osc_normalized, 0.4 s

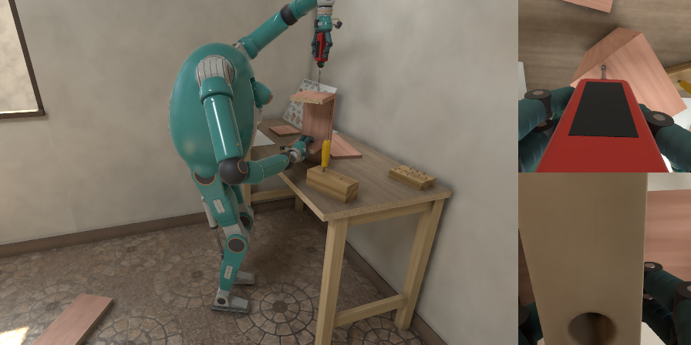R 364 28 864, 46 89 0, -1 0 100, 11, tips 0 -15 144, 12 13 146, -12 13 146. L 394 96 1231, 0 -4 -100, 40 -92 3, 34, tips 0 25 144, 12 -27 145, -12 -27 145. Base. Camera 234 -1325 1325, -6 91 -41, 100 7 1

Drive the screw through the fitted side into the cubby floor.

[0.000, 0.000, 0.000, 0.000, 0.000, 0.000, 1.00, 0.000, 0.000, 0.000, 0.000, 0.000, 0.000, 0.000, 0.000, 0.000, -0.001, 0.002, -0.011, 0.000, 0.000, 0.000, 0.69, 0.000, 0.000, 0.000, 0.000, 0.000, 0.000, 0.000, 0.000, 0.000, 0.000, 0.000, 0.000]
